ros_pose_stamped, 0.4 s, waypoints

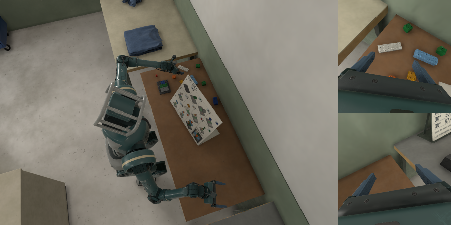R 455 -504 188, 81 -33 -48, -37 -93 1, 110. L 522 507 76, 64 23 -73, 34 -94 0, 103. Base. Camera 147 -514 1503, 12 42 -90, 95 -30 -2
right_pose: {position: {x: 0.4553, y: -0.5043, z: 0.1885}, orientation: {x: 0.845, y: -0.158, z: 0.500, w: 0.101}}
right_gripper: {position: 0.1100}
left_pose: {position: {x: 0.5222, y: 0.5074, z: 0.0758}, orientation: {x: -0.917, y: -0.159, z: -0.360, w: 0.064}}
left_gripper: {position: 0.1033}
base: {forward: 0.0000, left: 0.0000, turn_left: 0.000}

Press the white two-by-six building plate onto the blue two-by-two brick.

right_pose: {position: {x: 0.4553, y: -0.5043, z: 0.1886}, orientation: {x: 0.845, y: -0.157, z: 0.501, w: 0.101}}
left_pose: {position: {x: 0.5504, y: 0.5228, z: 0.0644}, orientation: {x: -0.869, y: -0.320, z: -0.355, w: 0.129}}
left_gripper: {position: 0.1090}
base: {forward: -0.0001, left: 0.0002, turn_left: 0.000}
